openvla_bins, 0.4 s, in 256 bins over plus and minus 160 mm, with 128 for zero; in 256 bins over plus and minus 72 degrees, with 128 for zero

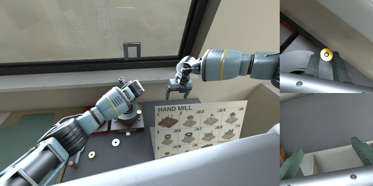R 215 24 645, 1 71 70, 100 -8 6, 98. L -86 25 705, -31 20 93, 85 -37 36, 24. Base. Head -12 45. Camera 1436, 0 -71 -71

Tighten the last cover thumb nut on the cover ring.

128 128 128 128 128 128 228 126 128 129 128 170 170 37 128 128 128 128 128
